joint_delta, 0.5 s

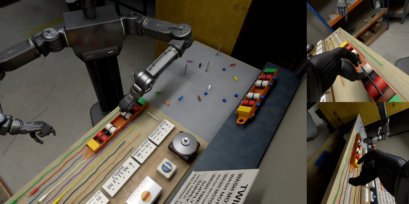R joints 81 73 -85 86 138 -68 -112, 513 -326 971, 41 25 -88, -27 95 14, 31, tips 13 10 105, 13 69 106, 5 37 62, -8 33 55, -18 32 50. L joints 102 39 -110 106 113 -45 -11, 456 45 948, -21 2 -98, -32 94 8, 24, tips 13 -20 105, 20 -57 106, 5 -57 106, -9 -34 55, -18 -33 50. Torso joints 693. Base. Camera 1046 -38 1748, -57 22 -79, 35 94 1

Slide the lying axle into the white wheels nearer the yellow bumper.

R501500500500499499501500t500499500i500500500m500500500r500500499l500500500 L498663451499412570439497t500498500i500501499m500501499r500500501l500500500 B500500500
